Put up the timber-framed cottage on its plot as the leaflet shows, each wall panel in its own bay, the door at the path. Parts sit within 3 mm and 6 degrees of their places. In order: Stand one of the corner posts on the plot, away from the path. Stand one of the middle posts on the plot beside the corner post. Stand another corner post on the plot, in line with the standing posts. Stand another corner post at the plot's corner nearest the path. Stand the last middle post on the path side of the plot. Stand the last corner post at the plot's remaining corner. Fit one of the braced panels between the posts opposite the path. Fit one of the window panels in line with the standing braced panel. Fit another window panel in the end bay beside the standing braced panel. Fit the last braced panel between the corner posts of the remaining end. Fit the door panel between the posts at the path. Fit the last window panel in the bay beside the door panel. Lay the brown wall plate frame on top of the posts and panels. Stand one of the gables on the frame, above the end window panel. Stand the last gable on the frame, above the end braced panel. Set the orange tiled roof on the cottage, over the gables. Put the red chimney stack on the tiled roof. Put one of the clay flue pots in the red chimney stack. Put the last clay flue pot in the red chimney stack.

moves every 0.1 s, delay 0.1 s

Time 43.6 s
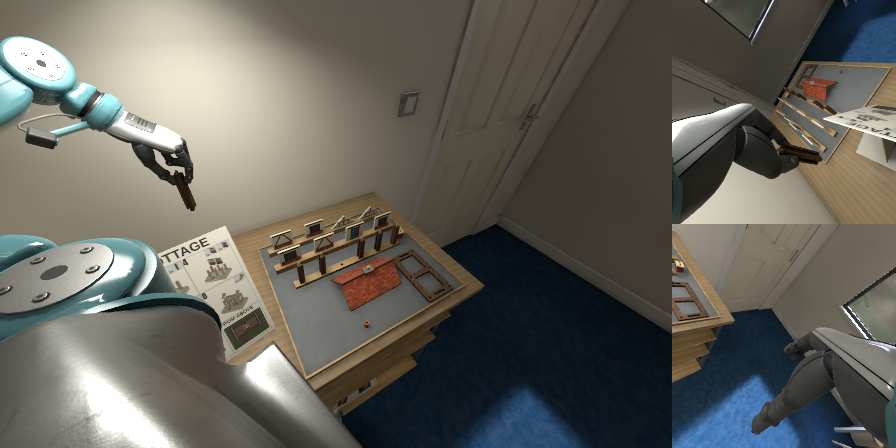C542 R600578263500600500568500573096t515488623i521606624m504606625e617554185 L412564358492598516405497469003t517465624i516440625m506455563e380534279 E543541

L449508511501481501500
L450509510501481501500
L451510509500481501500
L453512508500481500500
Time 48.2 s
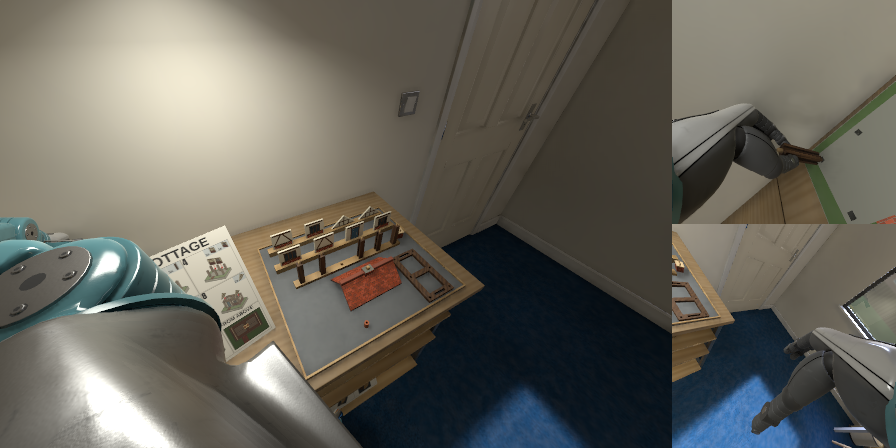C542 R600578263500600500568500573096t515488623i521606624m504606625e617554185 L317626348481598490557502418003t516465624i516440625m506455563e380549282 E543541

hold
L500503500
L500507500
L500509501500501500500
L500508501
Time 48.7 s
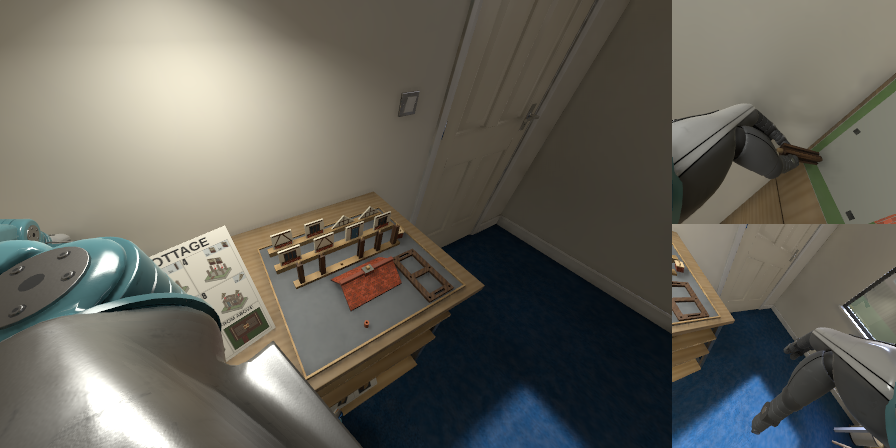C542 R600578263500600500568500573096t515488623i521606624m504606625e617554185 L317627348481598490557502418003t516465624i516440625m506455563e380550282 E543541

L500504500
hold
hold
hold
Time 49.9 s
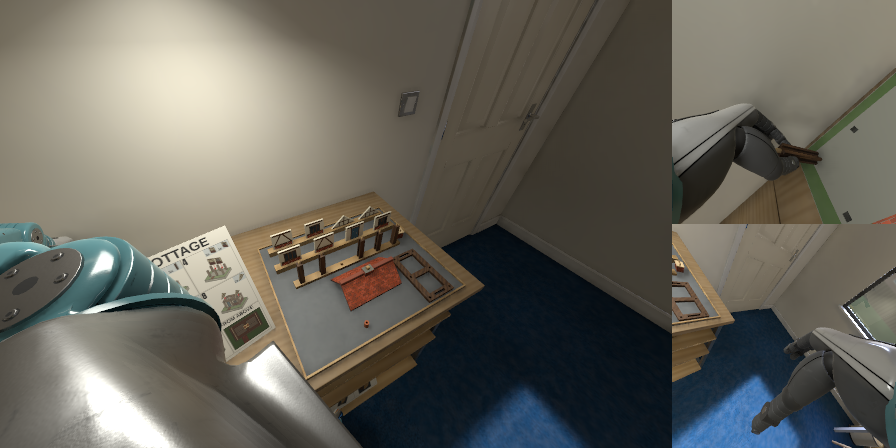C542 R600578263500600500568500573096t515488623i521606624m504606625e617554185 L317629348481598490556502417006t516468624i516437625m506455563e381552282 E543541

L500500500t500507500m500503505
Li499496500m500501509
Lm500500506
L500495500m500499506
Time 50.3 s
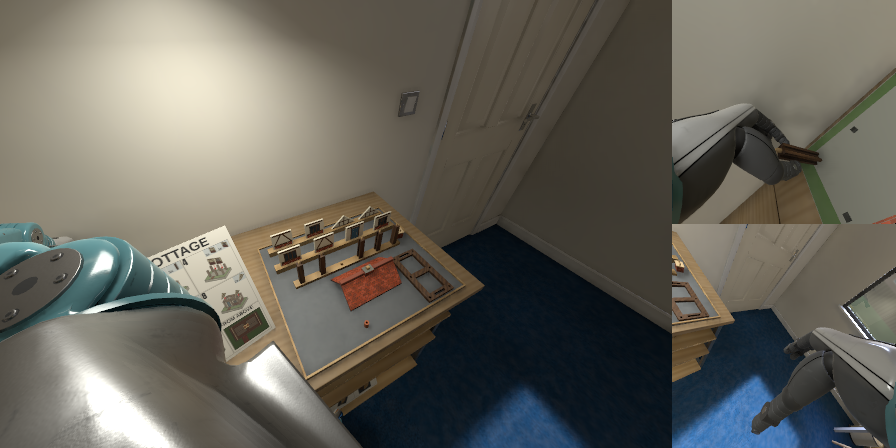C542 R600578263500600500568500573096t515488623i521606624m504606625e617554185 L317629348481598490556502417015t516474624i516432625m506458570e381552283 E543541

L500487500t500501500i500499500m500500502
L500478500m500500502
L500472500m500499501
L508470503500501500500
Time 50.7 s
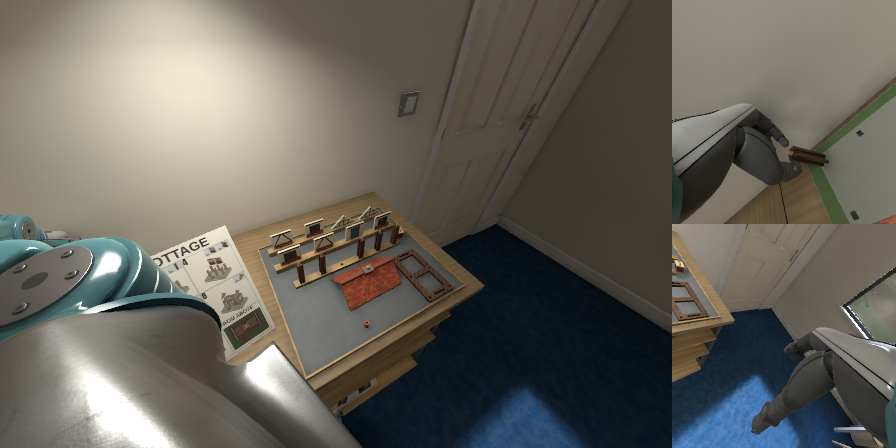C542 R600578263500600500568500573096t515488623i521606624m504606625e617554185 L317622348481598490556502417016t515475624i515431625m507457573e380548281 E543541

L521470510500503499500
L534474517500504498500m500500501
L544481521501505498500
L550487522501505498500
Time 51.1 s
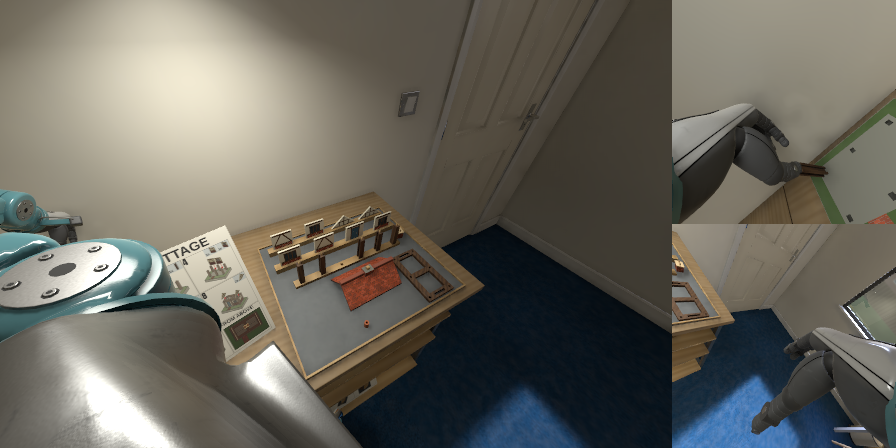C542 R600578263500600500568500573096t515488623i521606624m504606625e617554185 L327611353482598491552502415017t515475624i515430625m507456574e380536278 E543541

L552490522501505498500
L552492521500504498500
L553494520500503497500
L554495519501502497500e501499505
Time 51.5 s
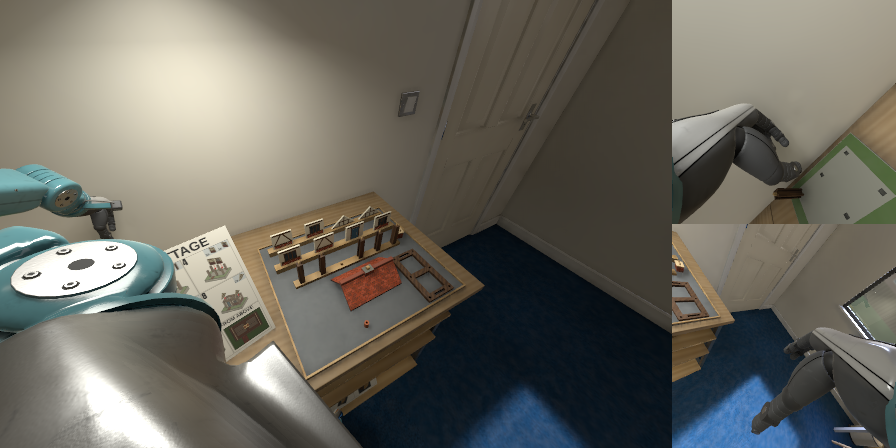C542 R600578263500600500568500573096t515488623i521606624m504606625e617554185 L349606362483598493547502412017t515475624i515430625m507457574e381528279 E543541

L554496517501502498500e501502507
L554496516501502498500e501503509
L555497515501501497500
L556498514
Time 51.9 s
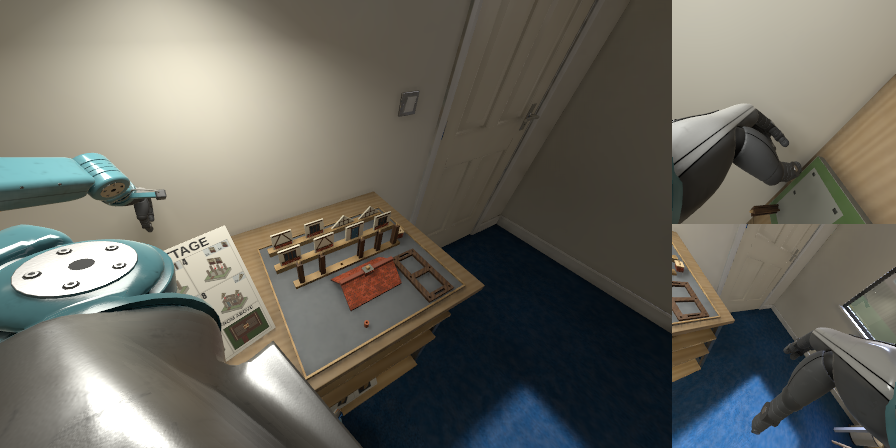C542 R600577263500600500568500573096t515488623i521606624m504606625e617554185 L373604369486599495544502410017t515475624i515430625m507457574e381528282 E543541

L556499512500500498500
L556499510500500498500
L556500508501500497500
L556501506
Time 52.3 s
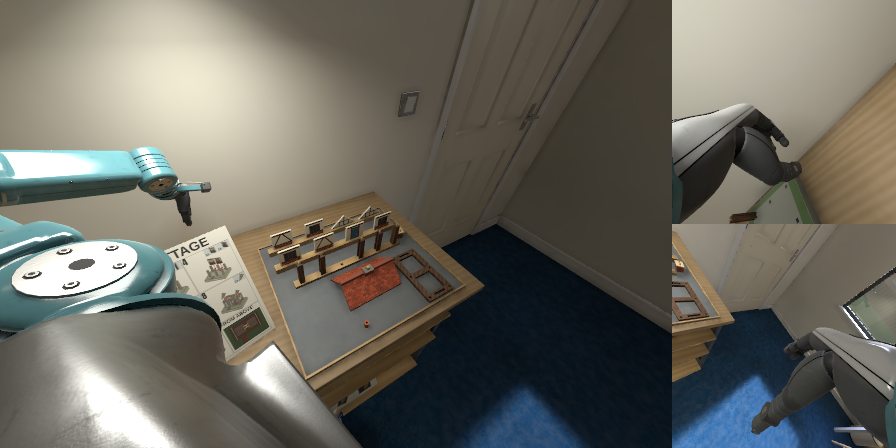C542 R600578263500600500568500573096t515488623i521606624m504606625e617554185 L397604374489599496544501410017t515475624i515430625m507457574e383530291 E543541

L556501504500499498500
L557501502500499498500
L557502500501499498500
L557503498501499498500
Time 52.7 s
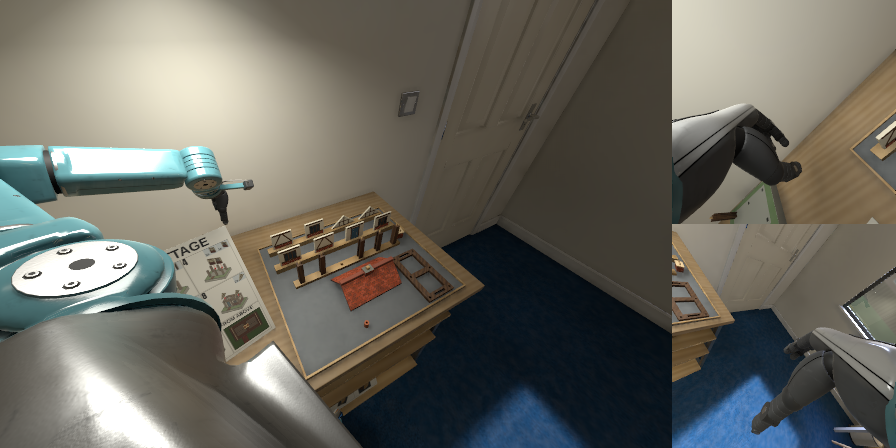C542 R600578263500600500568500573096t515488623i521606624m504606625e617554185 L422604376492600497545501411017t515475624i515430625m507457574e387534302 E543541

L556504495500499498500
L556505493500499498500
L556506491501500498500
L556507490501500498500
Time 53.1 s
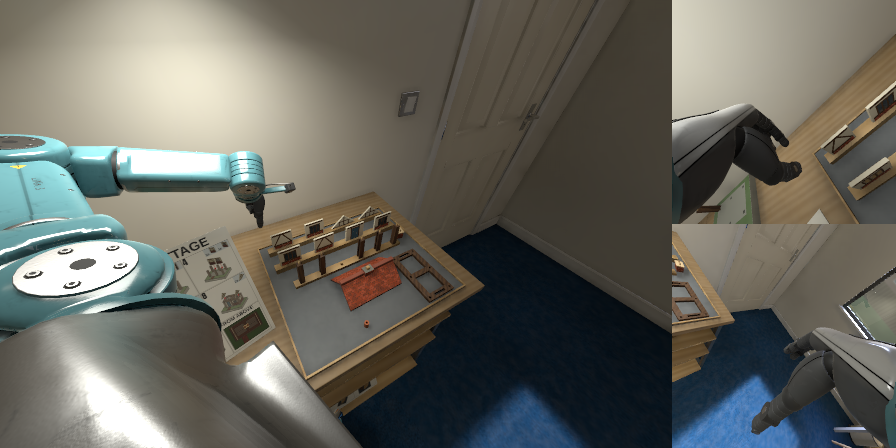C542 R600578263500600500568500573096t515488623i521606624m504606625e617554185 L446606373495600498547500412017t515475624i515430625m507457574e396539316 E543541

L555508487500500498500
L554510485500500498500
L553512483501500498500e539516527
L551516482501501498500e541515524
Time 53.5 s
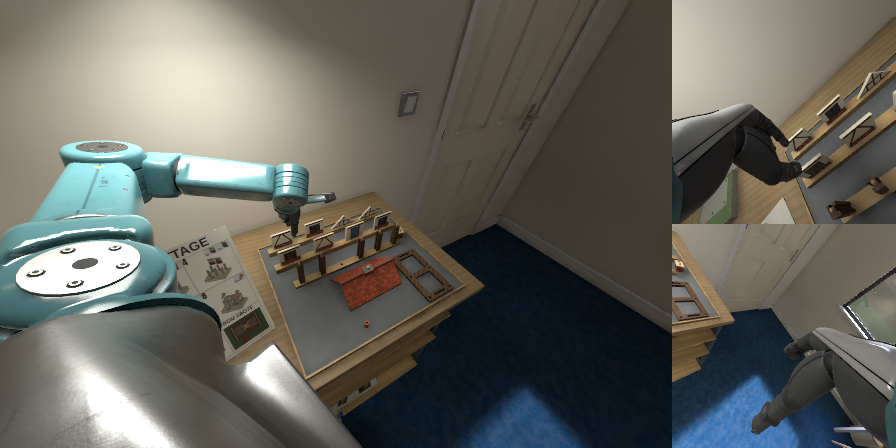C542 R600578263500600500568500573096t515488623i521606624m504606625e617554185 L469610367498600499547500412017t515475624i515430625m507457574e410546330 E543541

L547521483e541517520
L535524486500501499500e534515514
L518524492
L505517497
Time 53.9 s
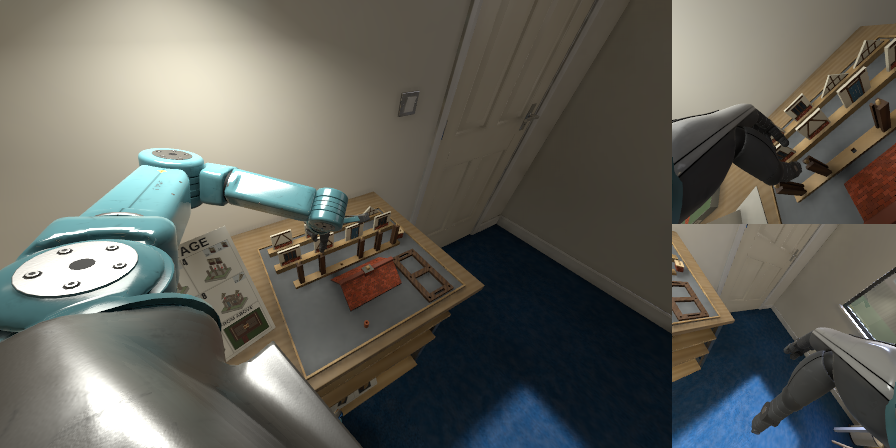C542 R600578263500600500568500573096t515488623i521606624m504606625e617554185 L487619361500600500546500411017t515475624i515430625m507457574e426553338 E543541

L500508499
hold
hold
L500500500
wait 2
L501506501
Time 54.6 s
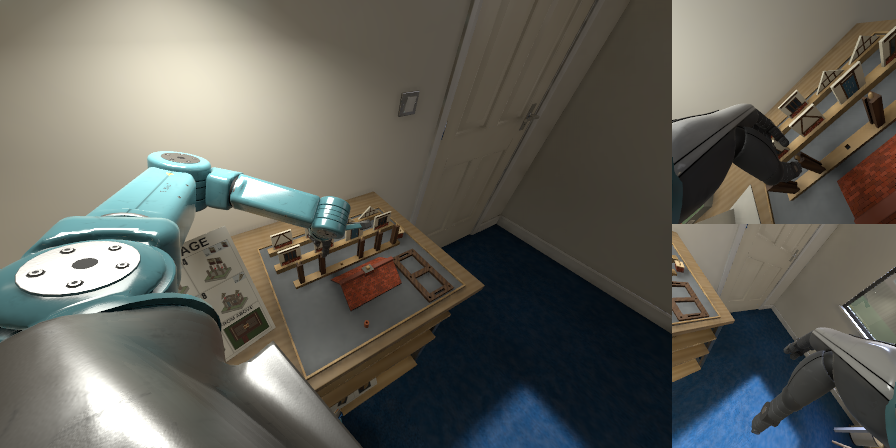C542 R600578263500600500568500573096t515488623i521606624m504606625e617554185 L487622361500600499546500411017t515475624i515430625m507457574e429555339 E543541

L501512501500499500500
L501517500
L500519500
L500517500
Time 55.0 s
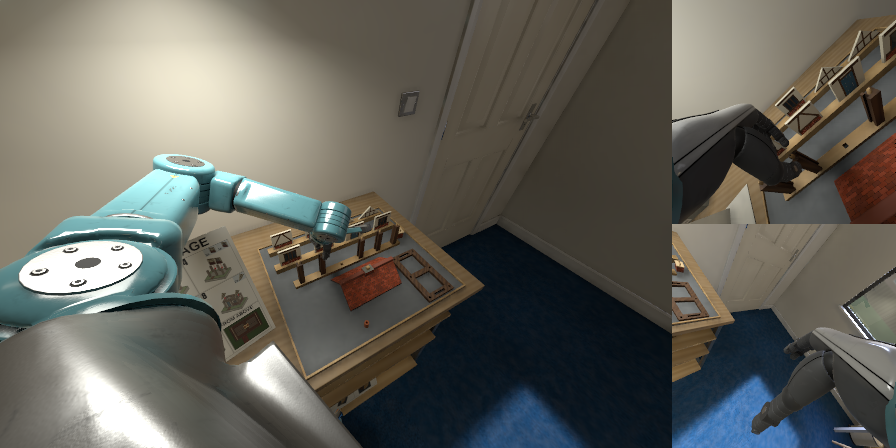C542 R600578263500600500568500573096t515488623i521606624m504606625e617554185 L488627361500600499546499411017t515475624i515430625m507457574e430557339 E543541

L500513500
L500507500
L500503500
hold
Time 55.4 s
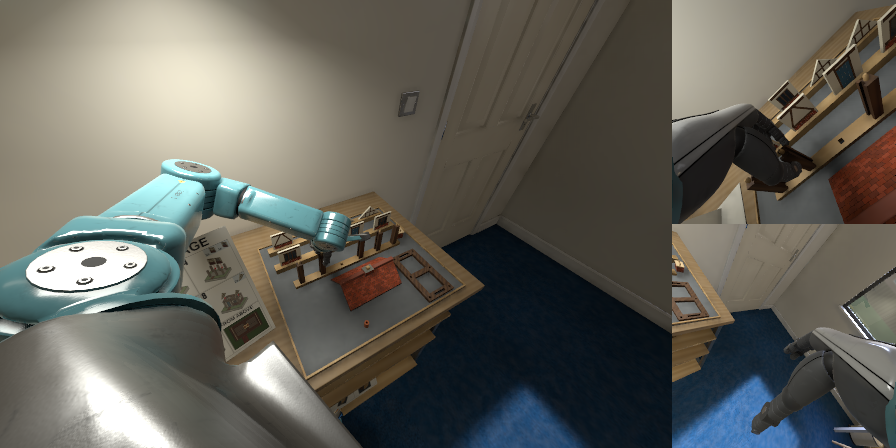C542 R600578263500600500568500573096t515488623i521606624m504606625e617554185 L488632361500600499546499411017t515475624i515430625m507457574e431559339 E543541

hold
Lt500499500i500501500
Lt500497500i500504500
hold
Lt500497500
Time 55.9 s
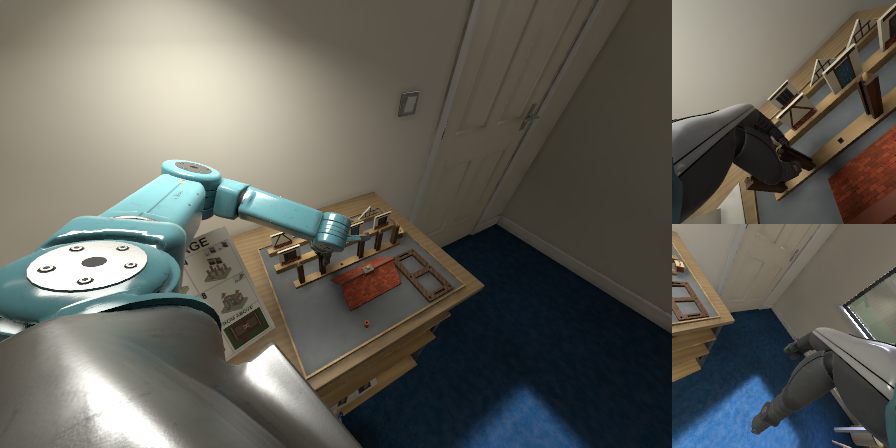C542 R600578263500600500568500573096t515488623i521606624m504606625e617554185 L488632361500600499546500411014t516474624i516432625m507457574e431559339 E543541

Lt500497500i500504500
hold
Lt500497500i500504500
Li500504500
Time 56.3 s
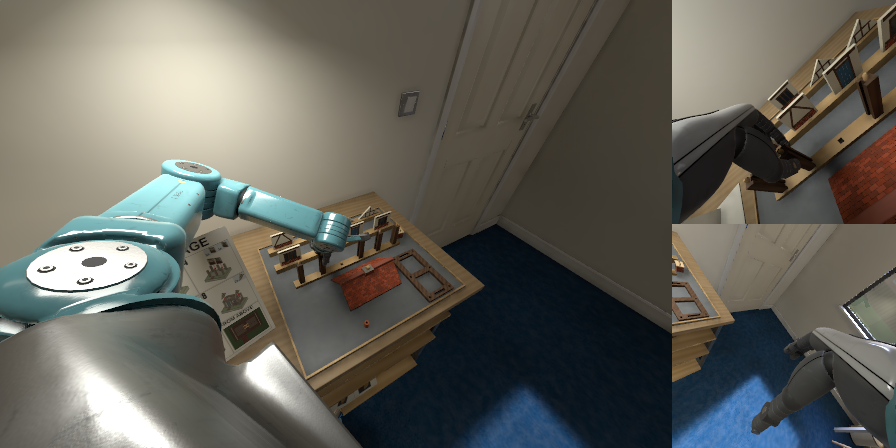C542 R600578263500600500568500573096t515488623i521606624m504606625e617554185 L488632361500600499546500411009t516471624i516436625m507457574e431559339 E543541

Lt499497500i500504500
Li500504500
Lt499497500i500504500
Lt500499500i500502499
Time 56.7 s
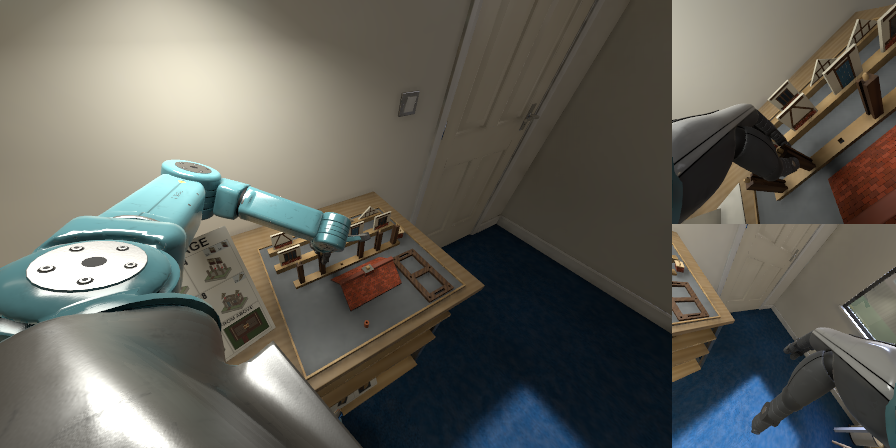C542 R600578263500600500568500573096t515488623i521606624m504606625e617554185 L488632361500600499546500411005t515469624i516440626m507457574e431559339 E543541

Lt501494498i501507497m500500498
Lt502489497i502511496m500500497
L500499500t502488496
L500493500m500500497
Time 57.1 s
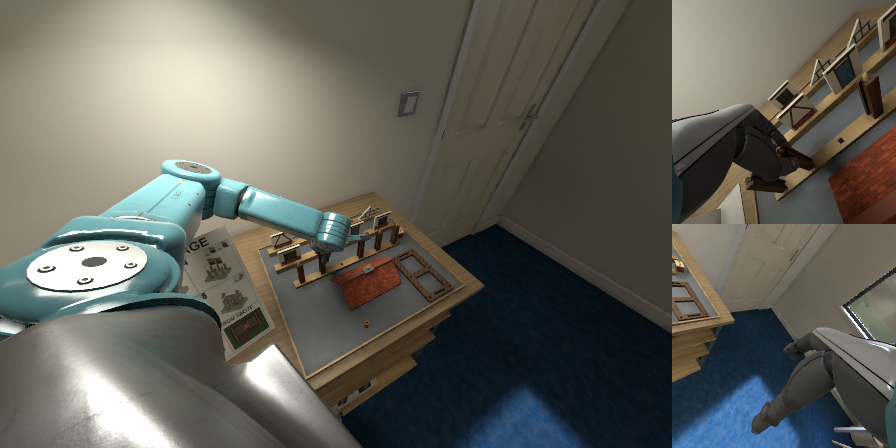C542 R600578263500600500568500573096t515488623i521606624m504606625e617554185 L488632361500600499546500411004t515468624i516442625m507456572e431559339 E543541

L500485500t501488496i502511496m500500497
L500478500t501489497m500500497
L499472500m500500497
L494467500
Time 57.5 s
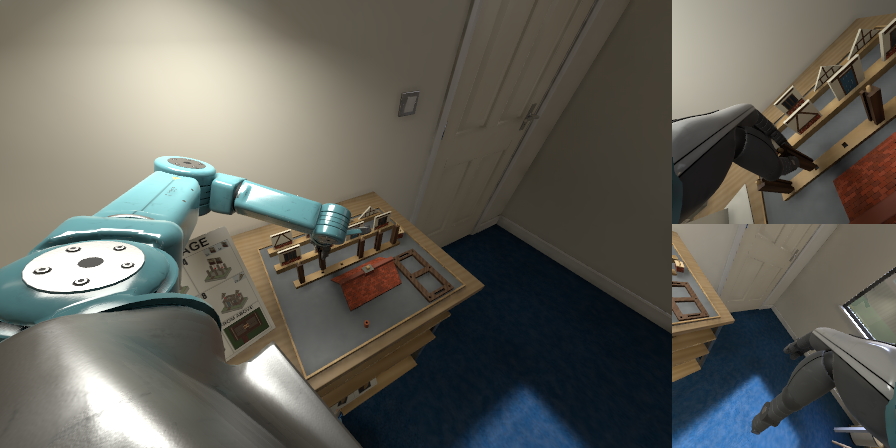C542 R600578263500600500568500573096t515488623i521606624m504606625e617554185 L488625361500600500546500411003t516467624i516441625m507456569e430557339 E543541

L485464501m500500497
L471465503499500499500
L459469503498500499500m500500497
L450476504497500499500
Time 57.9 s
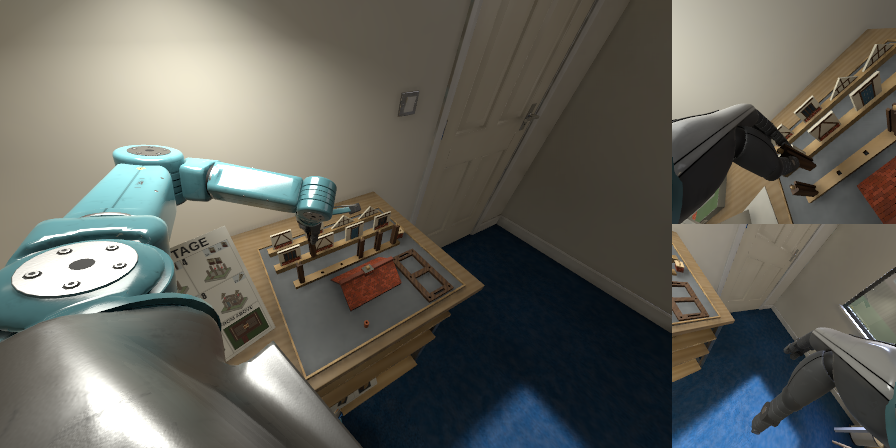C542 R600578263500600500568500573096t515488623i521606624m504606625e617554185 L479610362501600499546498411004t516468624i516442625m507456566e420550336 E543541

L447481505497500499500m500499497
L445487505498501499500
L445490505498501499500
L444493505498501499500e463486454
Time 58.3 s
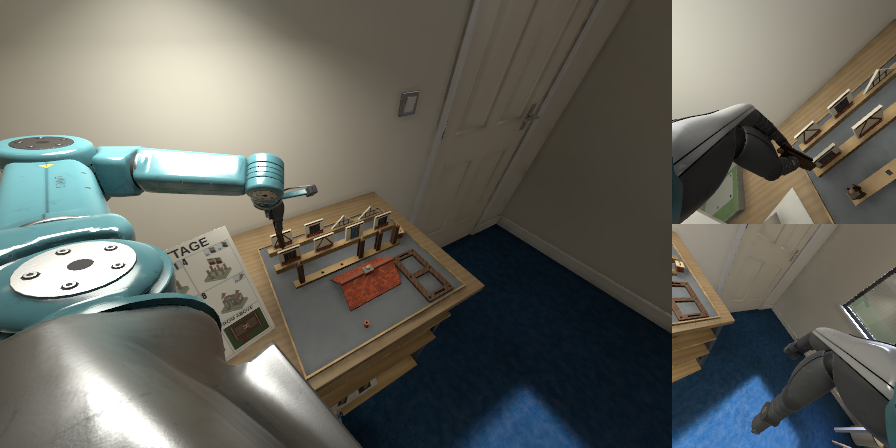C542 R600578263500600500568500573096t515488623i521606624m504606625e617554185 L456603363503600495545495411004t516468624i516442625m507455563e400541322 E543541

L444495506499501499500
L444497505499501499500
L443498505499501500500
L444499505500501500500
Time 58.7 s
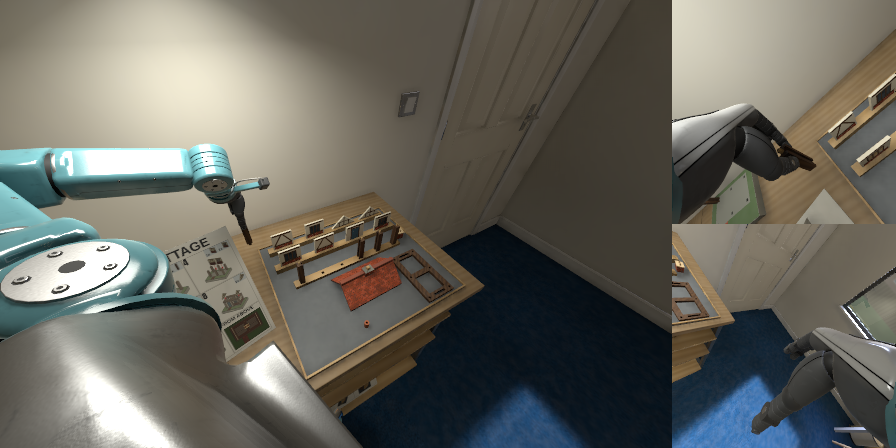C542 R600578263500600500568500573096t515488623i521606624m504606625e617554185 L432601366504600493544492411004t516468624i516442625m507455563e387536303 E543541

L444501504500501500500
L444502502500501500500e492495470
L443503502500501500500e494497474
L443504501e496497479
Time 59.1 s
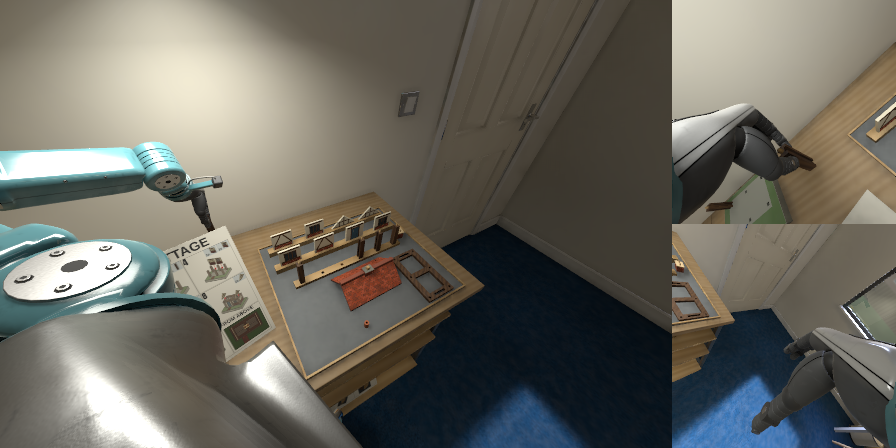C542 R600578263500600500568500573096t515488623i521606624m504606625e617554185 L408602367504600493542492410004t516468624i516442625m507455563e382531288 E543541

L444505500501501501500e497498482
L445506498e497501484
L445507497501500501500
L444508495502499501500
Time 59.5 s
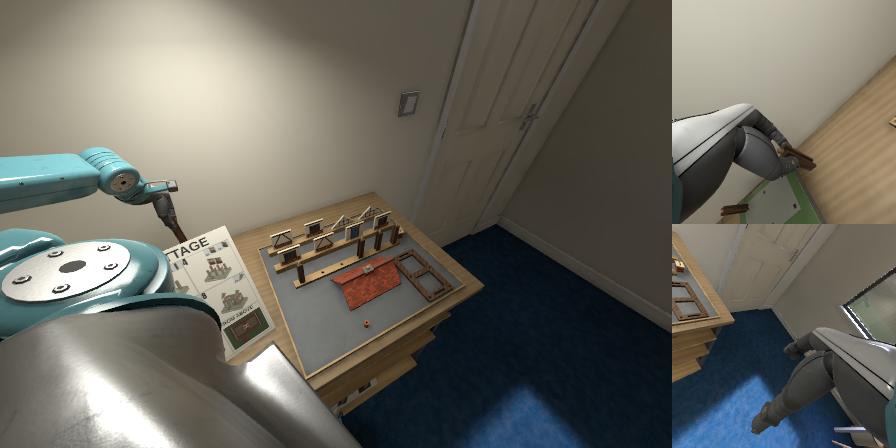C542 R600578263500600500568500573096t515488623i521606624m504606625e617554185 L384604367504600493541492409004t516468624i516442625m507455563e380531280 E543541

L445510494502499501500
L445511492502499501500
L446512490502498502500t502488497i501510497
L447514488502498502500
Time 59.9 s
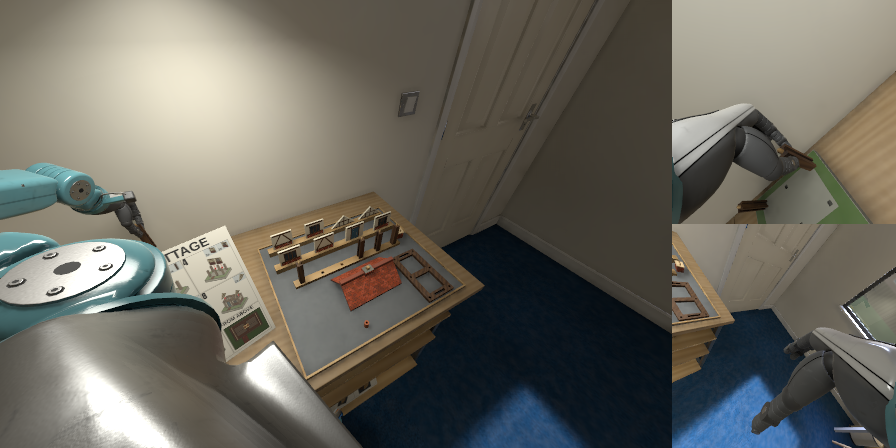C542 R600578263500600500568500573096t515488623i521606624m504606625e617554185 L360609364503600496543495410004t516468624i516442625m507455563e380533277 E543541

L449517487502498502500
L453523486502497502500
L460527487502497502500
L475526492
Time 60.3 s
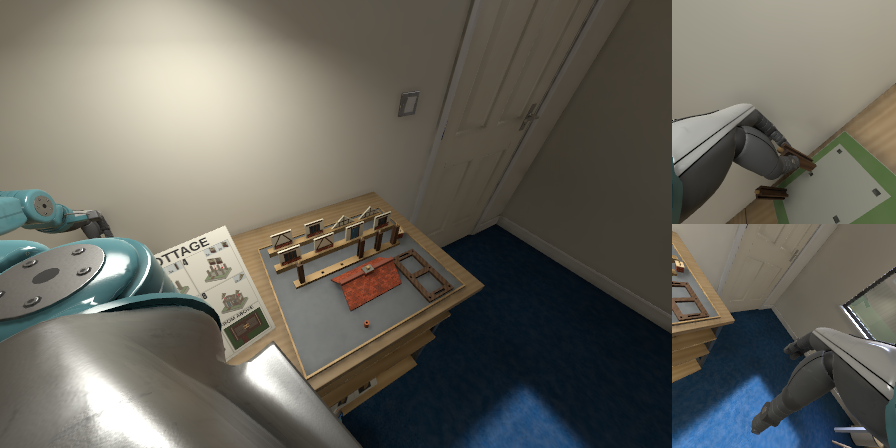C542 R600578263500600500568500573096t515488623i521606624m504606625e617554185 L339617359501600499547499412004t516466624i516441625m507455563e379542276 E543541

L490521497
L499512500
hold
L500500500
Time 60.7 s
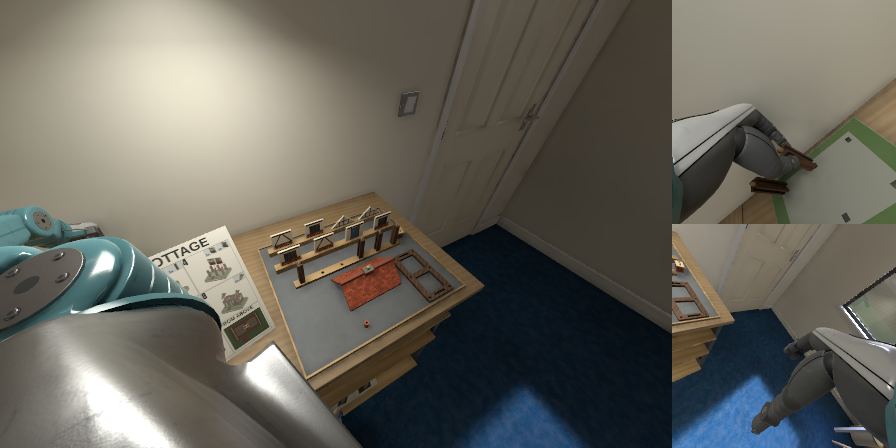C542 R600578263500600500568500573096t515488623i521606624m504606625e617554185 L335624357500600500547500412004t516466624i516441625m507455563e380551278 E543541

hold
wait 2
L500500500502501501500t501490497i502512496
L501500500502502501500
L501502500502503501500
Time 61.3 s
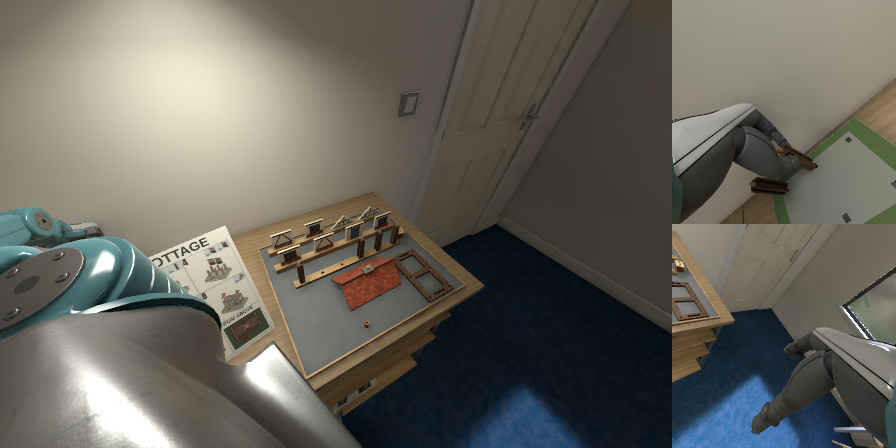C542 R600578263500600500568500573096t515488623i521606624m504606625e617554185 L335624357499600501547501412004t516467624i516441625m507455563e380551278 E543541

L501504501502502501500
L500504500501501501500
hold
hold
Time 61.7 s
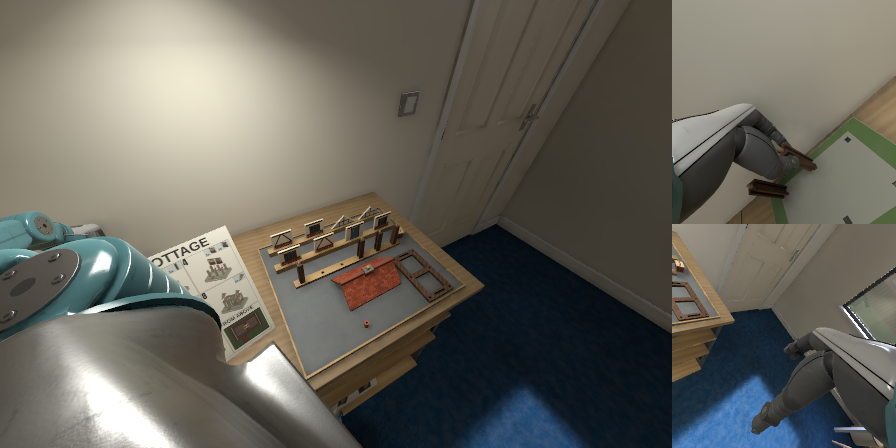C542 R600578263500600500568500573096t515488623i521606624m504606625e617554185 L335625358498600503544504410004t516467624i516441625m507455563e380552277 E543541

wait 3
L500501500
L500504500
L500506500t500489497
L500507500
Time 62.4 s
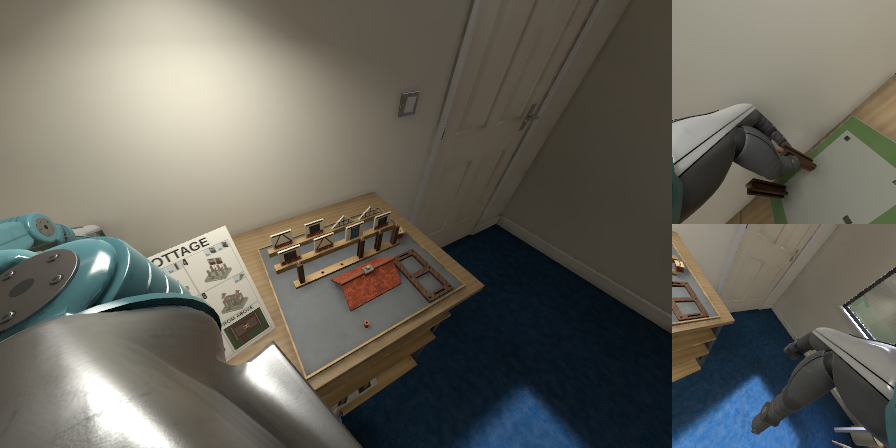C542 R600578263500600500568500573096t515488623i521606624m504606625e617554185 L335627358498600503544504410004t516467624i516441625m507455563e380553277 E543541

L500507500
L500505500
hold
hold
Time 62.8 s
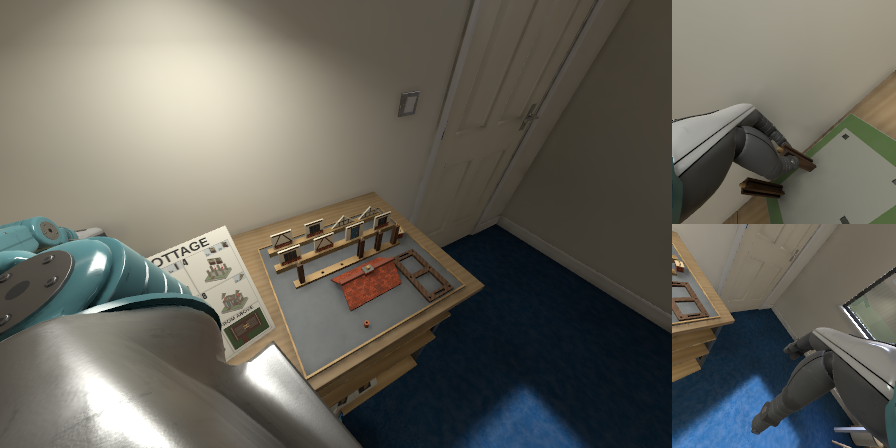C542 R600578263500600500568500573096t515488623i521606624m504606625e617554185 L335629358498600503544504410004t516467624i516441625m507455563e380555277 E543541

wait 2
Lt500495498i501506498
Lt500501500i500501500
Li500499500
Lt500501500i500498500
Lt500502500i500498500
Lt500503500i499497500
Lt500507500i499492500m500501504
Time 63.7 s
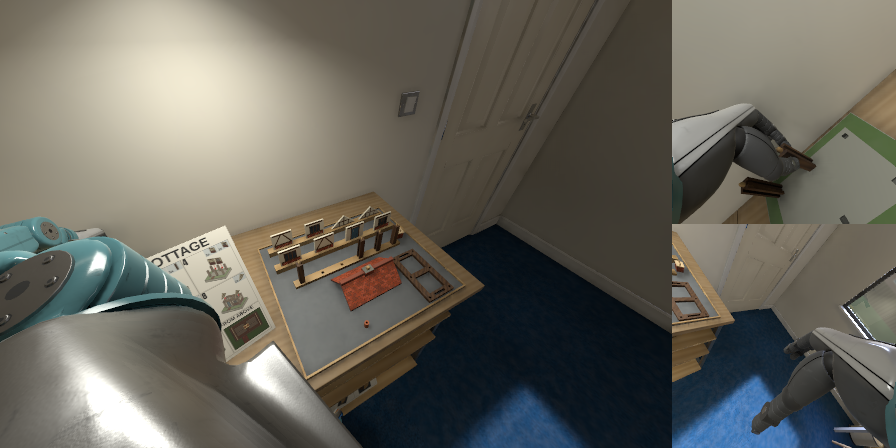C542 R600578263500600500568500573096t515488623i521606624m504606625e617554185 L335629357498600503544504410007t515469624i516439625m507455563e381555277 E543541

hold
Li500495500m499501508
hold
hold
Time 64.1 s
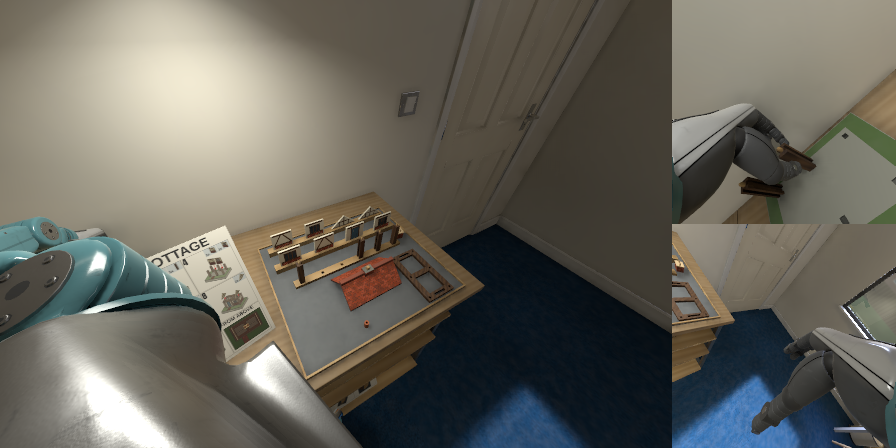C542 R600578263500600500568500573096t515488623i521606624m504606625e617554185 L335629357498600503544504410016t515475624i515431625m507456567e381555277 E543541

Lm500499503
L500495500m500500502
L500487500m500500502
L500478500m500500502
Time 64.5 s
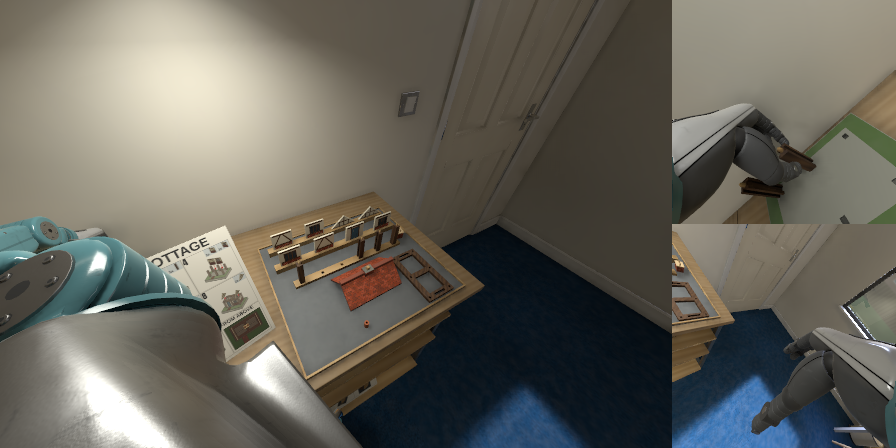C542 R600578263500600500568500573096t515488623i521606624m504606625e617554185 L335628357498600503544504410017t515476624i515431626m506456572e380554277 E543541

L500471500
L509472504500504500500
L525480511500510500500
L540487517499514499500
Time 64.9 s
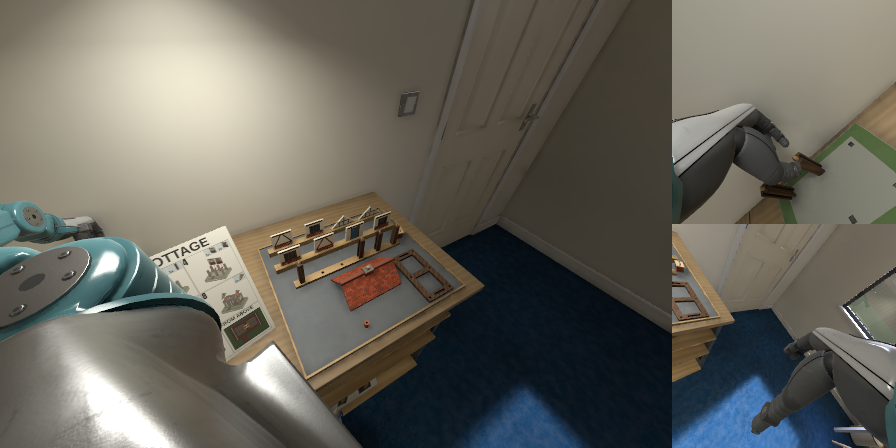C542 R600578263500600500568500573096t515488623i521606624m504606625e617554185 L336618358498600503542504409017t515476624i515431626m506457574e379547275 E543541

L547492520499516499500
L551495521500516500500
L552497520500516500500
L552497519500515499500
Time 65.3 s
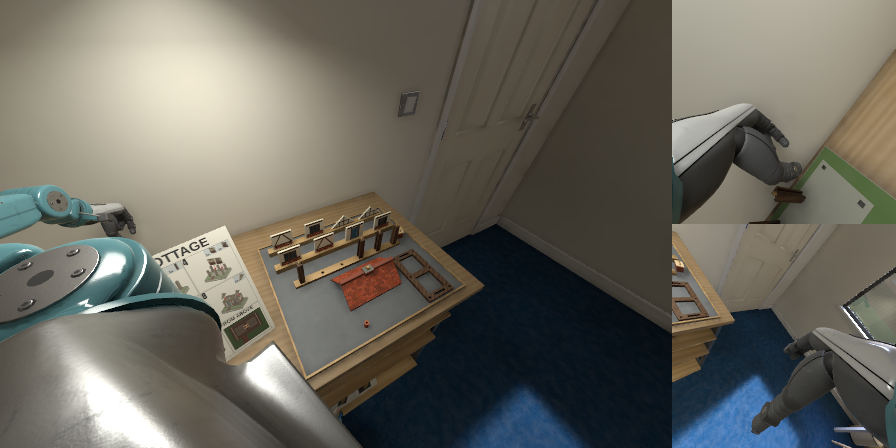C542 R600578263500600500568500573096t515488623i521606624m504606625e617554185 L355614366498600503521503402017t515476624i515431626m506457574e379544275 E543541

L552497518500514499500
L553498517500514499500
L553499516500514499500e502502514
L553499515500513499500
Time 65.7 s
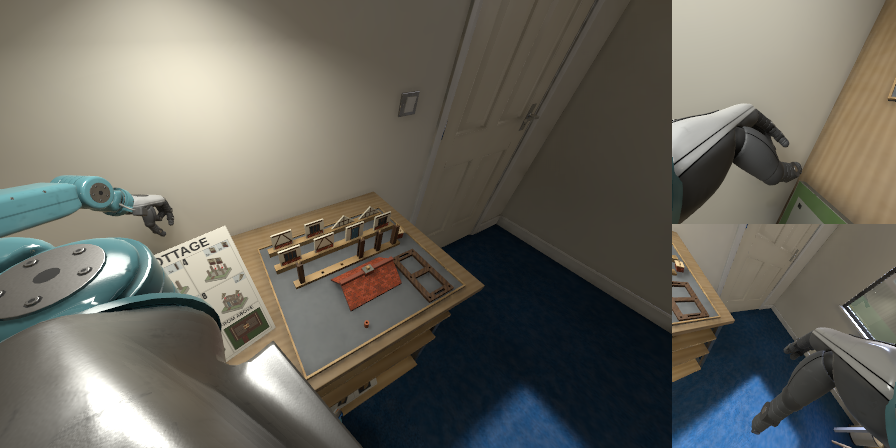C542 R600578263500600500568500573096t515488623i521606624m504606625e617554185 L378612374499600503500503400017t515476624i515431626m506457574e380542280 E543541

L553499514499512500500
L554500513499512500500
L555500511500512500500
L554500510500512499500e507503522
